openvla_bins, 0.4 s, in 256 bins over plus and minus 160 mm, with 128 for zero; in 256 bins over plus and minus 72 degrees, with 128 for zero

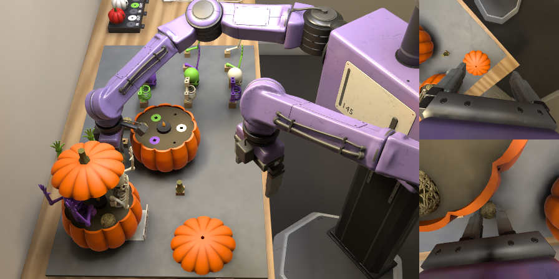R -258 46 1347, 2 65 76, -2 76 -65, 30. L 98 70 998, 2 65 76, 54 63 -55, 94. Base. Camera 1100, -2 -65 -76

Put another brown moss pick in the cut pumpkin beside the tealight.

128 94 88 128 128 128 75 128 128 128 128 128 128 255 128 128 128
